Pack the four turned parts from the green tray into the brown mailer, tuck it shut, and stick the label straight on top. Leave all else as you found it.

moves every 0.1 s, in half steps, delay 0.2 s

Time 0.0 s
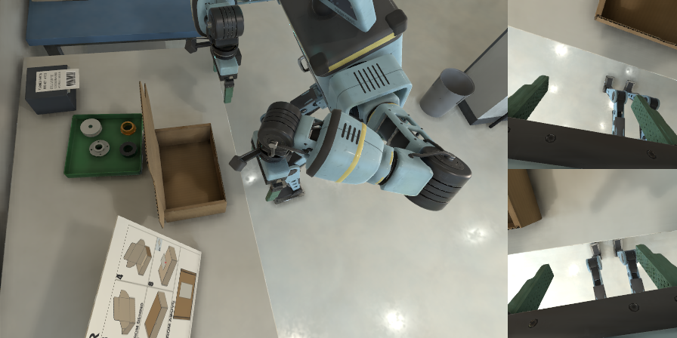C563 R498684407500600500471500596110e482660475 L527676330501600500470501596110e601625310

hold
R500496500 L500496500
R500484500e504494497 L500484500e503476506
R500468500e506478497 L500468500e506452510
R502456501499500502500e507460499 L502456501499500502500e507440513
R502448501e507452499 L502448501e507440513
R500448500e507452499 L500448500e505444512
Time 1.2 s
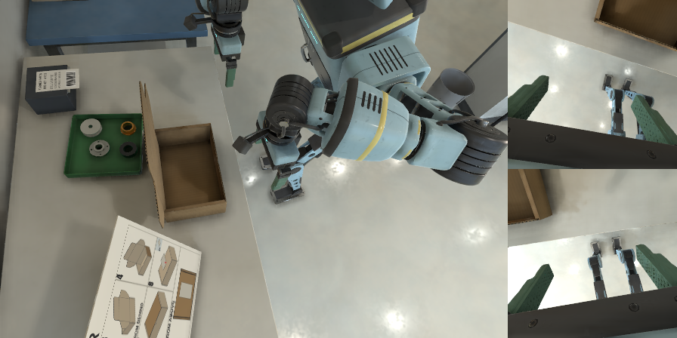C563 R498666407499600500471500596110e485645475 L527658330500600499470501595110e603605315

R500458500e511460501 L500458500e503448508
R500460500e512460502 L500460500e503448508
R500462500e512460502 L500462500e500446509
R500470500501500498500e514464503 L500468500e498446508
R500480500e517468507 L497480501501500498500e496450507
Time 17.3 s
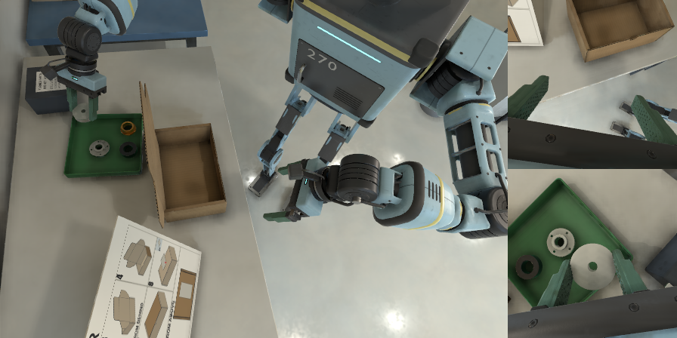C563 R406694381482590460409500541051e452636471 L532668317447583518532500595110e636639299

R598482545505516496500
R603488536505516496500
R608494530502516496500
R610496522501516498500
R610498510502516496500
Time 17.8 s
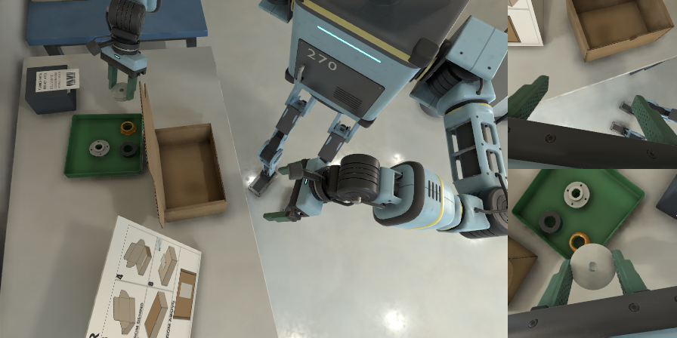C563 R431687396478591465416500554051e459630490 L532668317447583518532500595110e636639299

R606498492502516496500
R591498460504518497500
R573500430503520499500e454532394
R549500408503518499500e456530368
R530498396501516498500
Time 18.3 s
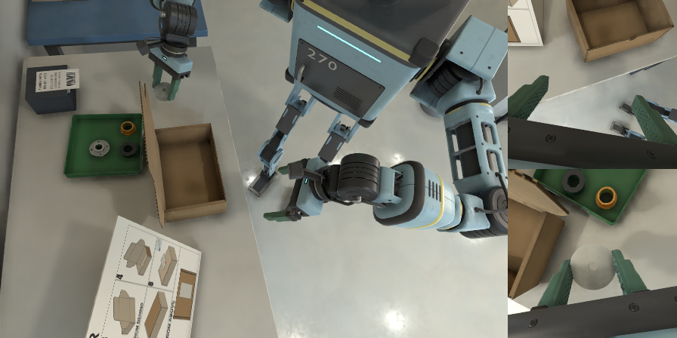C563 R459686396474592470425501566051e457631487 L532668317447583517532500595110e636639299

R523500392501514498500
R521500391500514500500
R521498391499516502500
R520498393500516500500e515508377
R520500393500514500500e524504382
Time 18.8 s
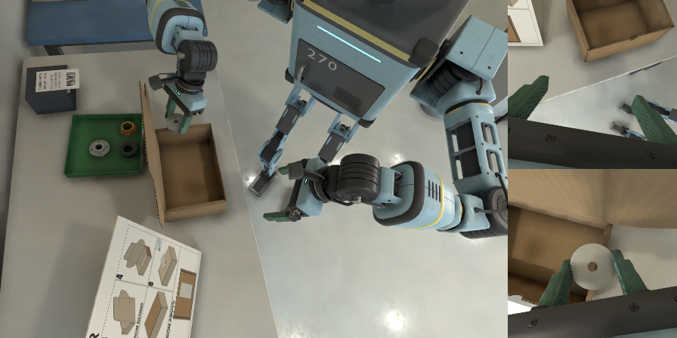C563 R468687368471593476437501577051e451639451 L532668317447583517532500595110e636639299

R518508397500512500500e530506392
R511540420500510500500
R501572446500508500500
R492598476
R489604492
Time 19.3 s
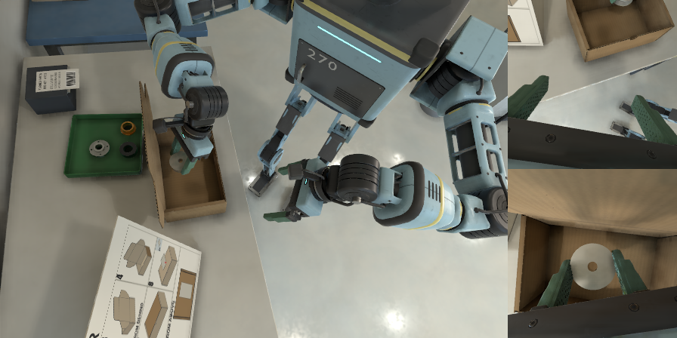C563 R473688343468593480447500585051e457642421 L532668317447583518532500595110e636639299

R491582500e507532508
R496550503
R499522502
hold
hold
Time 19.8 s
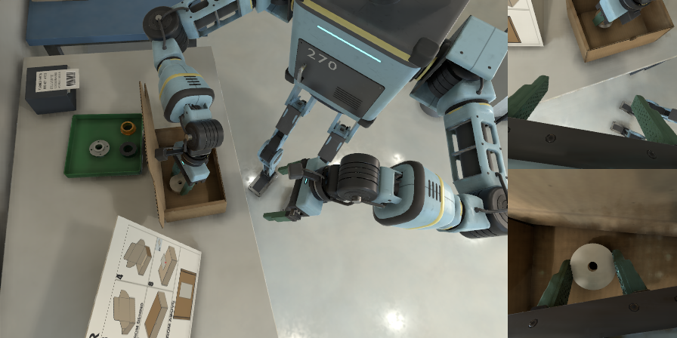C563 R472711337468593481449500586051e461652419 L532667317447583517532500595110e636639299

hold
hold
R500500500500500500514
hold
hold
hold
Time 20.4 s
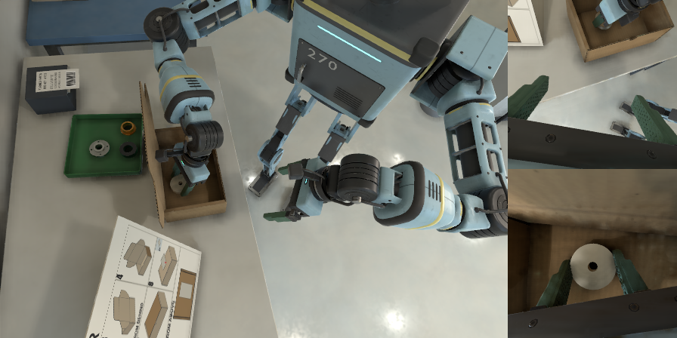C563 R472712337468593481449500586060e461652419 L532668317447583518532500595110e636639299

R502492501
R504456502
R505416503
R509396505e488452498
R507400513e486450504
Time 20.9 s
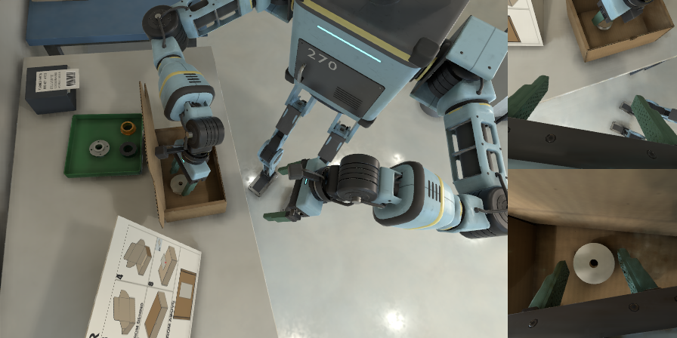C563 R472706338468593481449500586065e461651419 L532668317447583518532500595110e636639299

R498426542500496500500
R490456574500492500500
R484482595501490498500
R480496602501490498500
R479504604503490499500
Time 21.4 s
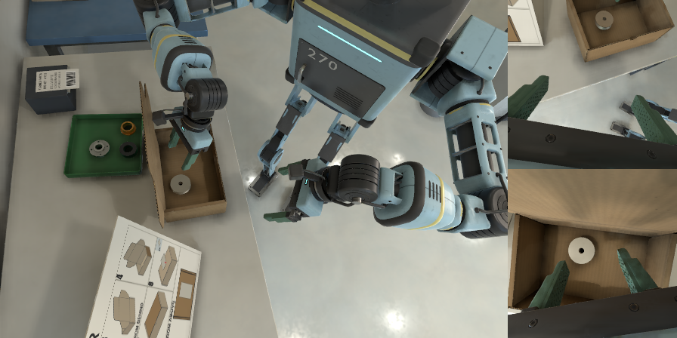C563 R472686349469593479445500584065e455641426 L532668317447583518532500595110e636639299

R482502603503490499500
R482502603503490499500
R482502603501490498500
R480502602501490498500
R478502602503490499500
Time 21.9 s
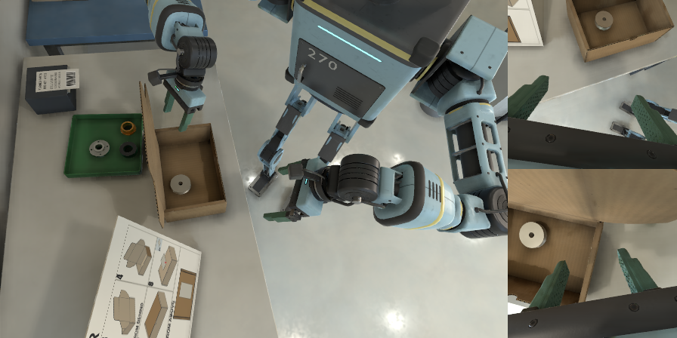C563 R467686374471593477438500578065e451639456 L532668317447583518532500595110e636639299

R467502598503490499500
R452502588501488498500
R429502562501488498500
R408502533500488500500
R400504506500488500500
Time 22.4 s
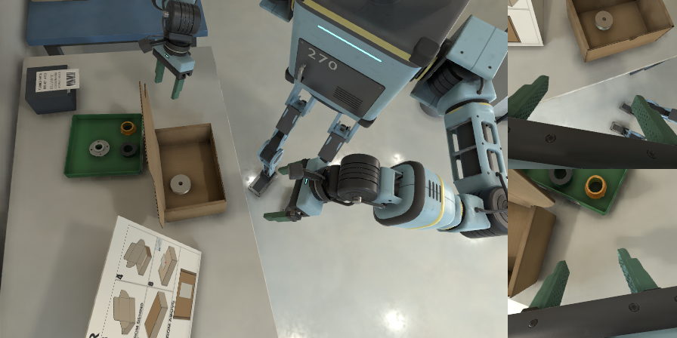C563 R459687401474594475430500572065e459630490 L532668317447583518532500595110e636639299

R397504486500488500500
R399504474500490500500
R403504465502490501500
R419508444502488501500
R435512423500488500500e467522417
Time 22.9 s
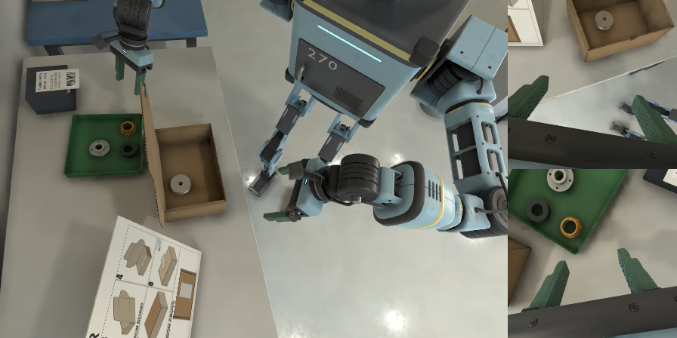C563 R429688401478594473422500563065e460629492 L532668317447583517532500595110e636639299

R458516408500488500500e469518409
R476516399499488502500
R490520395499490502500
R494514400499492502500
R499510438
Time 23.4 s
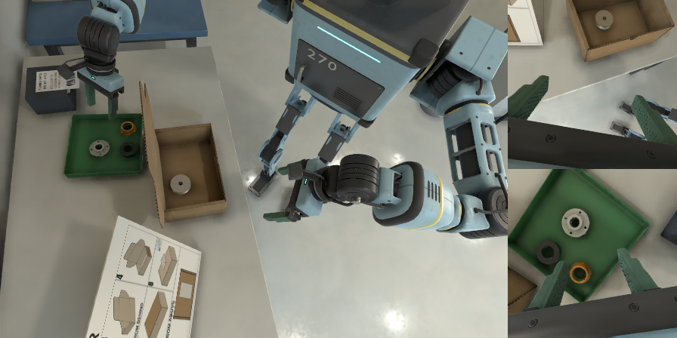C563 R416692379482594471416501554065e452635470 L532668317447583518532500595110e636640299

R500504478
R501500498
R503500499500498500500
hold
hold
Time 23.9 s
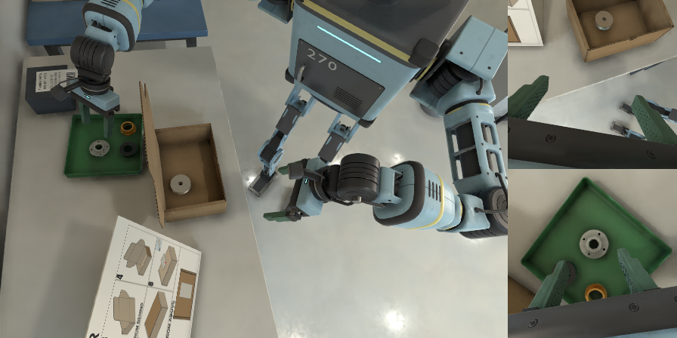C563 R416693368482594470414500551065e451638457 L532668317447583517532500595110e636639299

R487528482493502505500
R474556468486502509500
R476576472489500508500
R485574481492500507500
R493560492e504518488
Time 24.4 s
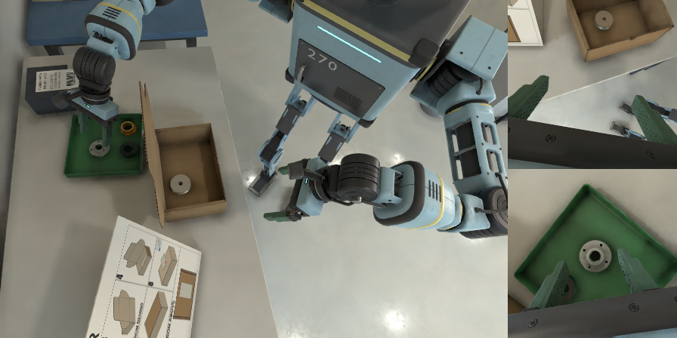C563 R413701363479591465414500551065e451641455 L532668317447583518532500595110e636639299

R499540497
R500516500
hold
R500500500
R500500500500500500475
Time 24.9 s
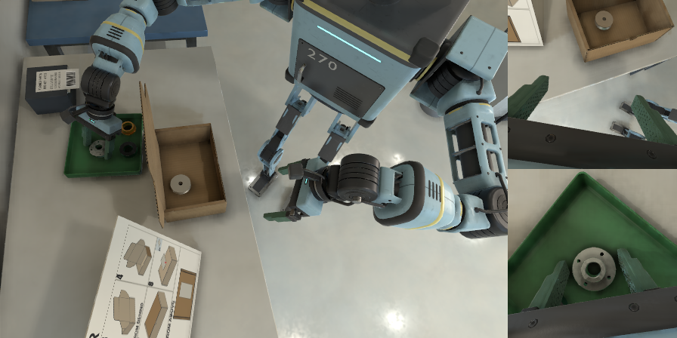C563 R412713362477590463414499551065e452646452 L532668317447583518532500595110e636639299

hold
hold
hold
R500496500
R500466500
R498434499
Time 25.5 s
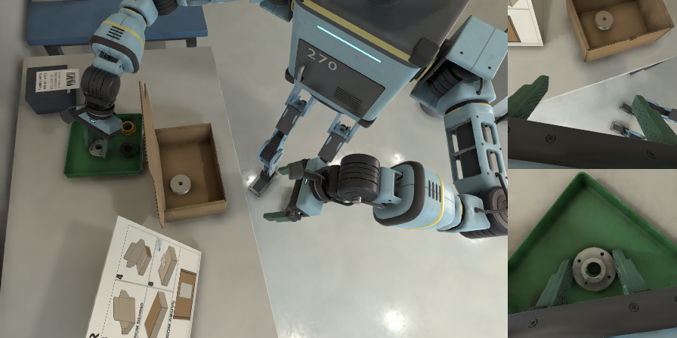C563 R412713361477590463414499551053e452646452 L532668317447583518532500595110e636639299

R500416500
R502424501
R500452500
R500484500
hold
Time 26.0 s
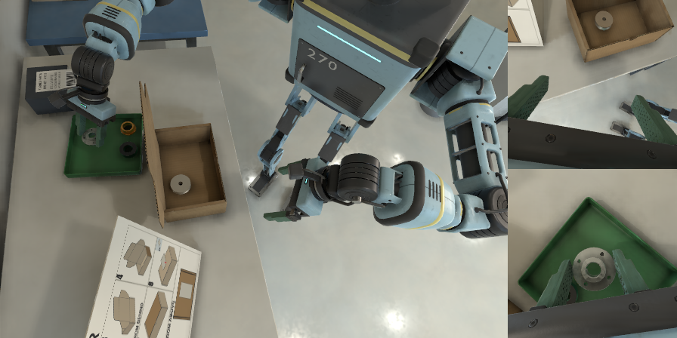C563 R412696362477590462414499551053e451641454 L532668317447583518532500595110e636639299

hold
R506490544500504500500
R513480591501510498500
R517476613501512498500
R521478610502512496500
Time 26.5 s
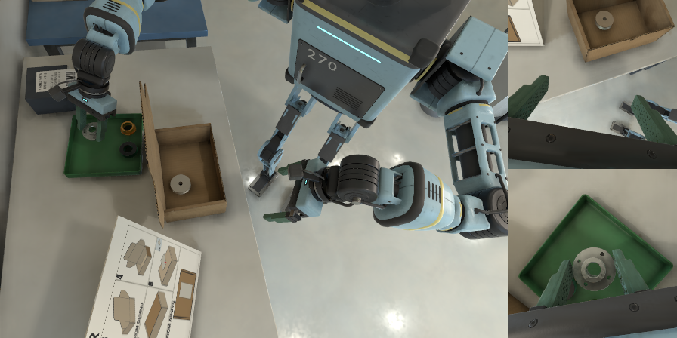C563 R412694368476590463415499553053e451640457 L532668317447583518532500595110e636639299

R531480604502512496500
R546480597502514496500
R568484581502514496500
R586488564502514496500
R598494545501512498500
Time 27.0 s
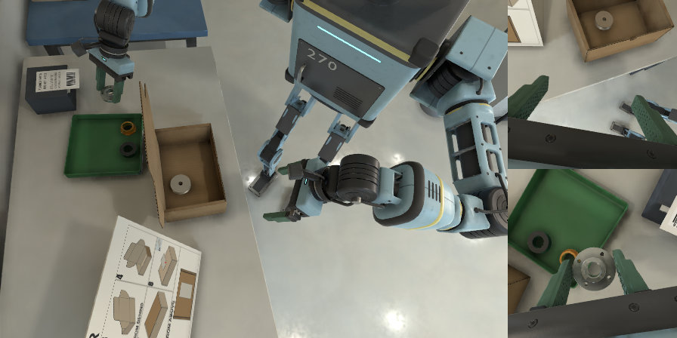C563 R419688393474591467421500562053e456632485 L532668317447583518532500595110e636639299

R607496529503512499500
R611498513504512497500
R607498498502514496500
R592498467501516498500
R575498435501516498500e454534408
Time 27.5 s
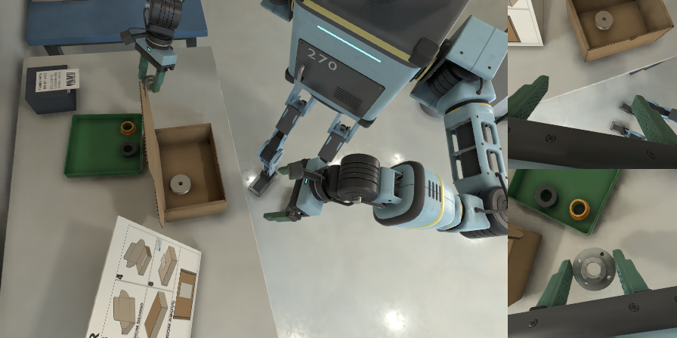C563 R449687404472592472430500572053e462627496 L532668317447583518532500595110e636639299

R552500410501514498500
R533498395501512498500
R525502393501512498500
R520500393500510500500
R520500393500510500500e497518374
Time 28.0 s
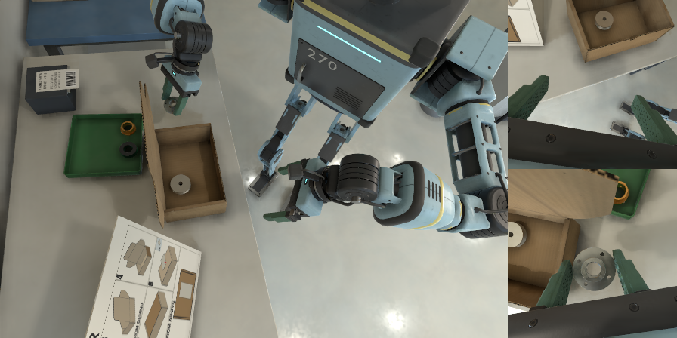C563 R464687383470592477441501581053e452636471 L532668317447583517532500595110e636639299

R518506397500510500500e505514383
R511536420500508500500e511524415
R502572449500506500500e513536450
R492596477e511542483
R489602494e511542501
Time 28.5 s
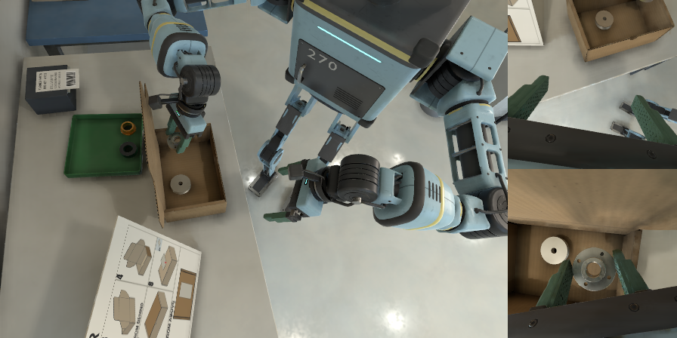C563 R468692358468593481448500586053e452642439 L532668317447583518532500595110e636639299

R493580501e508532506
R498550504e504520505
R501524503
hold
hold
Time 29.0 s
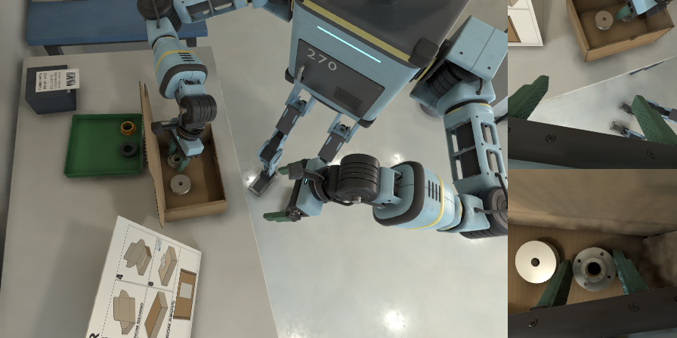C563 R467712356467593481449500586053e455651437 L532668317447583518532500595110e636639299

R499506502
R499506502497500501515
R499506502497500501508
hold
hold
R502500501
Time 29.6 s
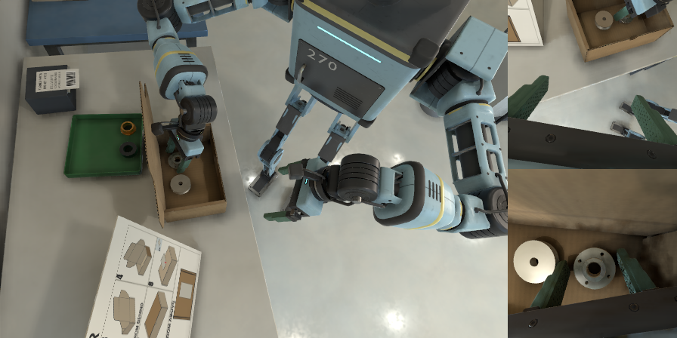C563 R467712356467593482449499586067e455651436 L532668317447583518532500595110e636639299

R504462502
R507418504
R508392506
R508400515500498500500e488452510
R499428545504486497500
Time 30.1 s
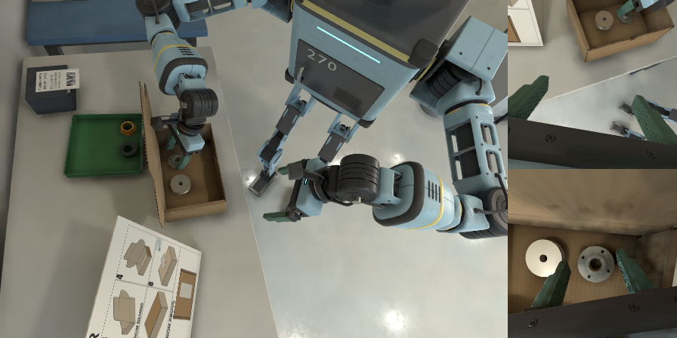C563 R468703356467593480449500586061e454648437 L532668317447583518532500595110e636639299

R490460579506474497500
R485484601507470495500
R485496605509468496496
R483502604509466496500
R478504602509464496500
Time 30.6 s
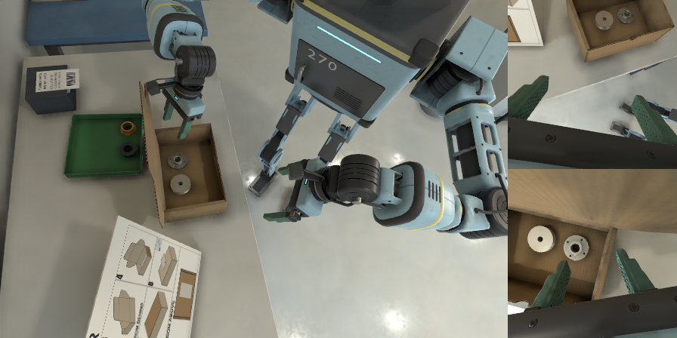C563 R467686371473594479436499577061e451639453 L532668317447583518532500595110e636639299

R461504595509462496500
R444502581509458496500
R422504549506458497500
R405504518505458496496
R396504495505460496500
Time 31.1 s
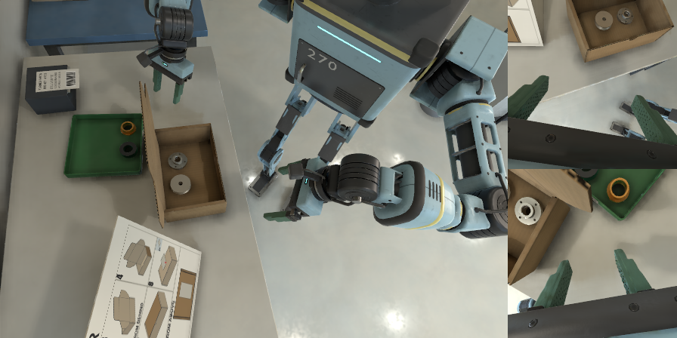C563 R458687397483596479413496549057e456631485 L532668317447583518532500595110e636639299

R396504483504462497500
R403508474504462497500
R417512465504460497500e478512439
R464524447501458498500
R513534437501462498500
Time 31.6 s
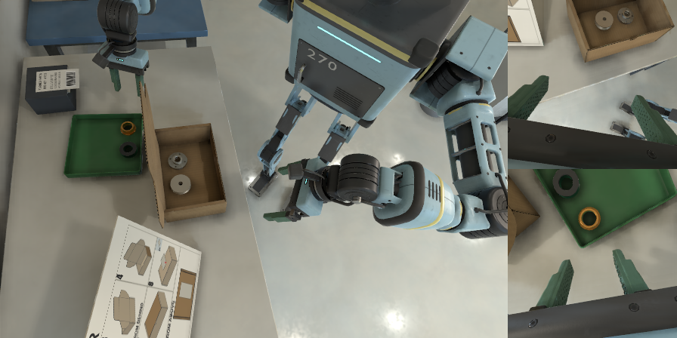C563 R431688396496597478401499514053e455632482 L532668317447583517532500595110e636639299

R525528457503476499500
hold
hold
hold
R503530486499500502493
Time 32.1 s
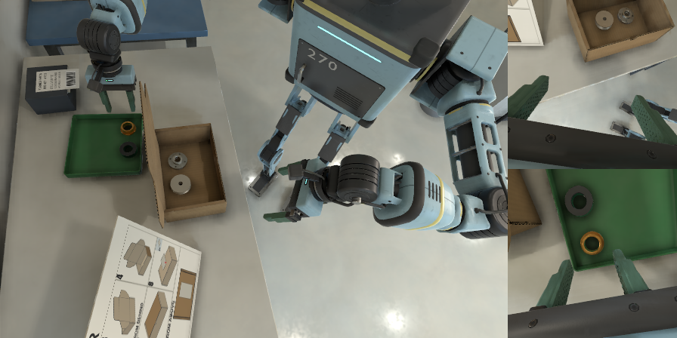C563 R429694385503598479401501488053e452636470 L532668317447583518532500595110e636639299

R505558473
R505572478
R502568488
R500556496
R501538498
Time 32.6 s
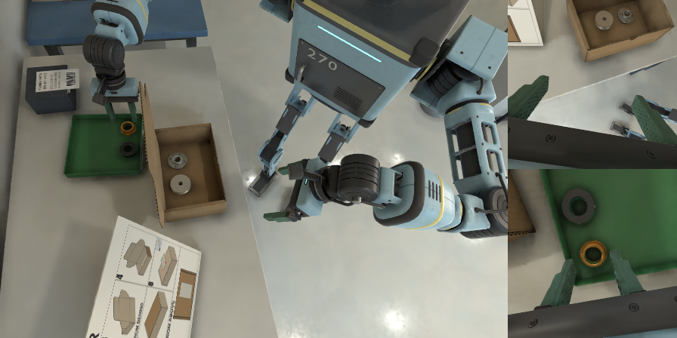C563 R430704382503598479401500488046e452639466 L532668317447583518532500595110e636639299

R500520500
hold
hold
R500500500500500500479
hold
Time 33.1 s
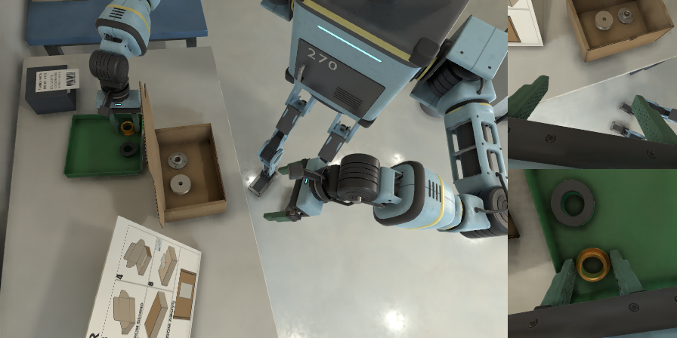C563 R430713381502598479401500488046e452643464 L532668317447583518532500595110e636639299

hold
hold
R500494500
R500466500e497482505
R500434500
